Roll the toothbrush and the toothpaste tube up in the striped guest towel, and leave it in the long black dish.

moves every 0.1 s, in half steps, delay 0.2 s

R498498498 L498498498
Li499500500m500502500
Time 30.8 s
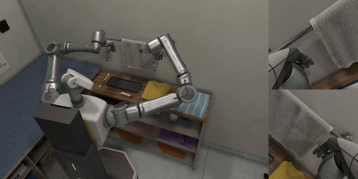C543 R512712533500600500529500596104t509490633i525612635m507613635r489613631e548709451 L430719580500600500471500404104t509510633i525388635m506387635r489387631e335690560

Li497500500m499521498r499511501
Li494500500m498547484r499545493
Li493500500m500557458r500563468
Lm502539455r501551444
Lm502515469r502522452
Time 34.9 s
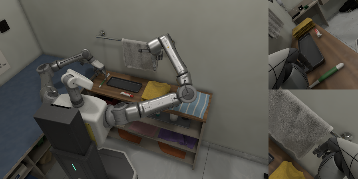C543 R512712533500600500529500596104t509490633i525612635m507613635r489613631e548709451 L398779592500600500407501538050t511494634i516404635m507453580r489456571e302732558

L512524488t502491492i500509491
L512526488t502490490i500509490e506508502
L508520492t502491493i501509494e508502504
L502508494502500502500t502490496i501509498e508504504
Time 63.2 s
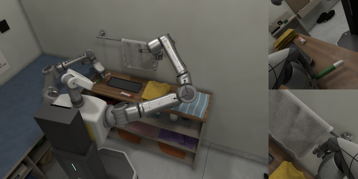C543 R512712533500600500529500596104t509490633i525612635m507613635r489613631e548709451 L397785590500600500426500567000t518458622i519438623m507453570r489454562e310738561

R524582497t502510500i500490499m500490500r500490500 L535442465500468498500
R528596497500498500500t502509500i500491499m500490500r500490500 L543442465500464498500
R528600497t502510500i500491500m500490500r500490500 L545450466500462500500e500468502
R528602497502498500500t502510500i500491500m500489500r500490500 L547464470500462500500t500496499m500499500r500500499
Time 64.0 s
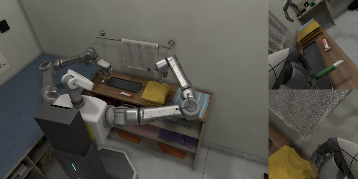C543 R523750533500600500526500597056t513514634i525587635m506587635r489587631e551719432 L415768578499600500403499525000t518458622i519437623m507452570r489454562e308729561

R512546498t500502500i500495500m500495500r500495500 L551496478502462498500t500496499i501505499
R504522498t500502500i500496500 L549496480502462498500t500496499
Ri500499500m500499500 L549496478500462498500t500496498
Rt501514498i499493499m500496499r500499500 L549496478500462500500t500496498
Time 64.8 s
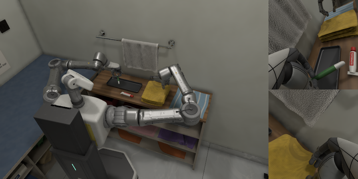C543 R526764533500600500525500597029t515529634i524573635m506575635r489576631e551722427 L439766569500600500406500465000t518458622i519438624m507452570r489454562e327728566

R498498498 L551496478500462500500t499495498
L551496478502462500500t499495499
L551496478502462500500t499495499
L549496478500462500500t499495498
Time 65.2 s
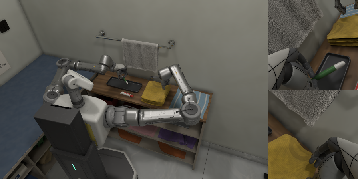C543 R527764533500600500525500597034t514526634i525576636m506576636r489576631e551722427 L449766565500600499418500443000t518458622i519438624m507452570r489454562e338729567

L549494478500462500500t500496498
L549496478500462500500t499496498
L551496478502462500500t499496498
L551494478502462500500t499496498
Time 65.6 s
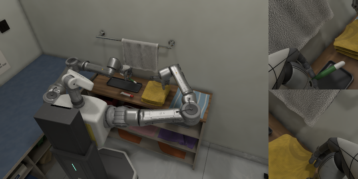C543 R526764533500600500525500597034t514526634i525576636m506576636r489576631e551722427 L460765561500600499438499422000t518458622i519438624m507452570r489454562e356728566

L549494478500462500500t499495499
L547496480500464500500t499495499e581486471
L545496480502466500500t499495498e575472469
L533496483502474500500t499496498e557470474
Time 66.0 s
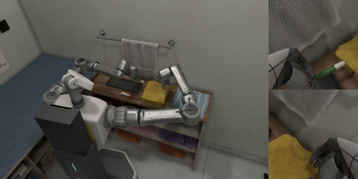C543 R527764533500600500525500597034t514526634i525576636m506576636r489576631e551722427 L472764556500600499463499407000t518458623i519438624m507452570r489454562e375726562

Re500510504 L522496487500482498500t499496498e539474481
L510496496t499496498
L502498498500498500500t499495499
L498496498502500500500t499495499
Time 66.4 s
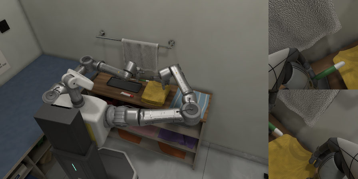C543 R526764532500600500525500597034t514526634i525576636m506576636r489576631e551722427 L479764553500600499480500402000t518458622i519438624m507452570r489454562e387720556

Lt499495498
Lt499496498
Lt499496498
Lt499496498
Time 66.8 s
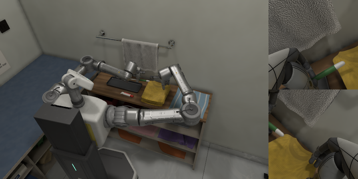C543 R526764533500600500525500597034t514526634i525576636m506576636r489576631e551722427 L479764553500600500480500402000t518458623i519438624m507452570r489454562e388720556

R496496498 Lt499496498
Lt499496499
Lt499495499
Lt500495499i501505498
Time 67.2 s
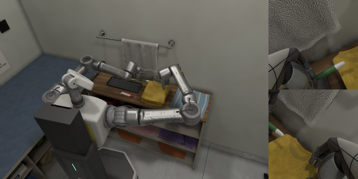C543 R526764532500600500525500597034t514526634i525576636m506576636r489576631e551722427 L479764553500600500480500402000t518458622i519438624m507452570r489454562e388720556

Lt500495498
Lt500495498 B499497499
Lt500495498 B496490496
Lt499495498 B492479492
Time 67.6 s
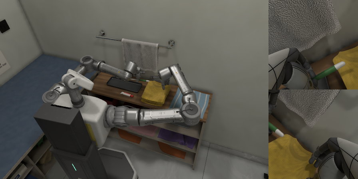C543 R526764532500600500525500597034t514526634i525576636m506576636r489576631e551722427 L479764553500600500480500402000t518458623i519438624m507452570r489454562e388720556

Lt499495498 B487468487
Lt499495498 B483458483
Lt499495498 B479451481
Lt499495498 B477445479
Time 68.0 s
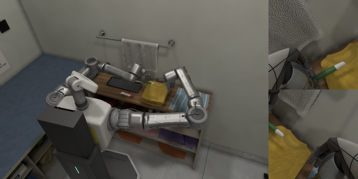C543 R538764522500600500528501596034t514526634i525576636m506576636r489576631e557722418 L491764544500600500477500403000t518458623i519438624m507452570r489454562e398720550

L496498500t499495498 B476442477
Lt500495498 B475440476
Lt500495498 B475441476
Lt500495498 B477444477
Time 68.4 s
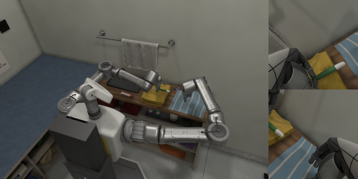C543 R564764495500600500534500594034t514526634i525576636m506576636r489576631e575722391 L518764520500600500471500404000t518458623i519438624m507452570r489454562e425720534

Lt500495498 B480450479
Lt500495498 B483457483
Lt500495498 B486466486
Lt500495498 B490476490
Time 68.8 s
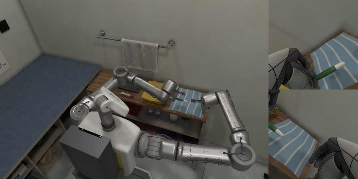C543 R587764467499600500540500592034t514526634i525576636m506576636r489576631e592722362 L544764495500600500464500407000t518458622i519438624m507452570r489454562e451720515

Lt500495498 B495487495
Lt500495498
Lt500495498
Lt500495498
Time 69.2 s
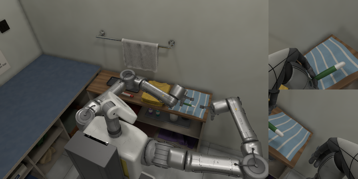C543 R595764456499600500542500591034t514526634i525576636m506576636r489576631e599722349 L552764486500600500462500407000t518458622i519438624m507452570r489454562e463720505

hold
hold
hold
hold
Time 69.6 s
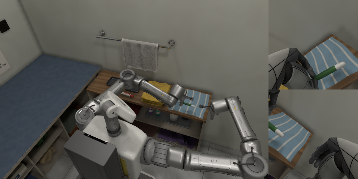C543 R595764457500600500542500591034t514526634i525576636m506576636r489576631e599722349 L552764486500600500462500407000t518458622i519438624m507452570r489454562e463720505

hold
hold
hold
R512498508 L506504510e504488496
R531498519500502500500 L517512525e506478494
